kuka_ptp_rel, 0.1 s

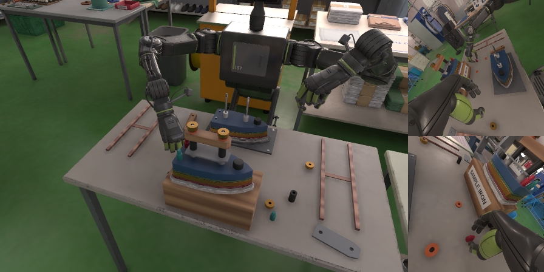R joints 100 33 -105 72 109 -48 -13, 620 -126 34, 0 0 -100, 68 73 0, 26, tips 15 28 123, 24 70 125, 6 70 125, -10 40 65, -21 40 59. L joints 103 57 -69 83 117 -92 -29, 472 267 222, -5 -2 -100, -40 92 0, 29, tips 15 -25 124, 24 -69 125, 6 -69 125, -10 -41 66, -22 -39 59. Torso joints 234. Base. Camera 1228 191 667, -72 -26 -64, -34 94 0

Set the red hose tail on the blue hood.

R: PTP_REL {A1 -0.48, A2 0.08, A3 -0.03, A4 0.08, A5 -0.28, A6 0.42, A7 -0.04}
R: GRIP(31.0)
L: GRIP(29.4)
